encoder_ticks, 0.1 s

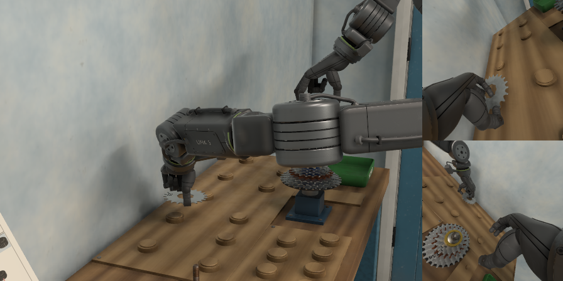R joints 138 32 -115 132 83 -66 94, 412 -54 220, 0 0 -100, 99 11 0, 50, tips 13 8 105, 20 70 105, 5 71 105, -8 34 56, -18 33 50. L joints 88 37 -101 69 116 -47 -39, 631 154 46, 0 -1 -100, -50 86 0, 13, tips 14 -21 91, 15 -55 92, 6 -38 53, -8 -35 47, -18 -34 43. Torso joints 689. Base. Camera 155 1147 498, 37 -88 -28, -92 -39 -1
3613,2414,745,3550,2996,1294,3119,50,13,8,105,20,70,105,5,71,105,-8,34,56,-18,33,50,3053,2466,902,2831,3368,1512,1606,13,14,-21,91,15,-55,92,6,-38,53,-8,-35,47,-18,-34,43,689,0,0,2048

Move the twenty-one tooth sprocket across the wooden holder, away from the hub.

3613,2414,745,3551,2996,1294,3119,50,13,7,105,20,70,105,5,71,105,-8,34,56,-18,33,51,3058,2475,879,2835,3332,1554,1683,0,15,-27,89,17,-45,87,6,-37,53,-9,-35,47,-18,-34,43,689,0,0,2048
